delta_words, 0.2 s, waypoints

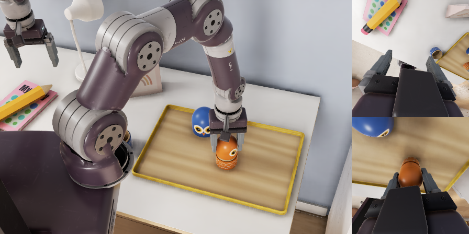R 70 975 813, -2 100 -2, 100 2 3, 59. L -440 777 980, 0 100 0, 100 0 -4, 94. Base. Camera 1053, -5 72 69, 100 7 0

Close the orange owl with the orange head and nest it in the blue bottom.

R down 5 away 1 cw 6 close 10 L right 0 tipaway 0
